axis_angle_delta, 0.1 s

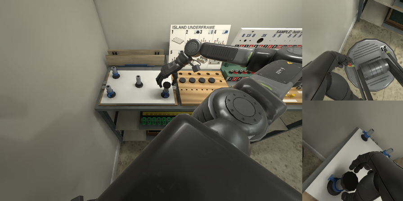R 290 -443 949, -1 0 -100, 63 77 -1, 54, tips 15 12 125, 23 81 126, 6 82 126, -10 40 66, -21 39 59. L 100 145 789, -61 -35 -71, -75 -2 66, 96, tips 15 12 123, 21 -106 124, 4 -106 125, -13 -107 122, -28 -104 102. Base. Head -46 54. Camera 44 -55 1418, 40 -42 -81, -72 -69 1

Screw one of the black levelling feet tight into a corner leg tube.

right position: 0.0 0.1 0.0; rotation: 0.00 0.00 1.00 30.5; gripper: 5.4; thumb: 0.0 0.0 0.0; index: 0.0 0.0 0.0; middle: 0.0 0.0 0.0; ring: 0.0 0.0 0.0; little: 0.0 0.0 0.0
left position: 0.0 0.0 0.0; rotation: 0.13 0.97 -0.21 0.1
base: 0.0 0.0 0.0
head: 0.1 -0.1
